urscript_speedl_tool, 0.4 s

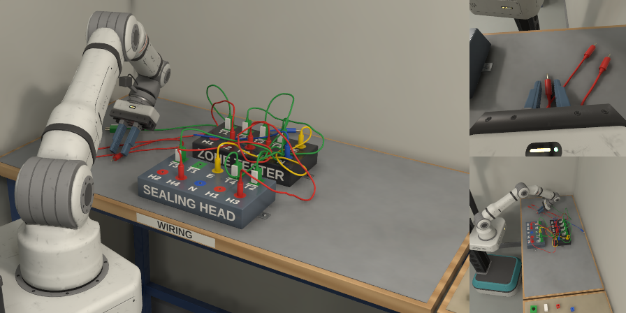R -268 782 1656, -33 67 -66, -89 0 45, 23. Base. Camera 805, 1 43 90, 100 -2 0

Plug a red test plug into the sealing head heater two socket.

speedl(in_tool([-0.014, 0.001, 0.015, 0.00, 0.00, 0.00]), a=5)
rq_move(202)
set_base([0.000, 0.000, 0.000])
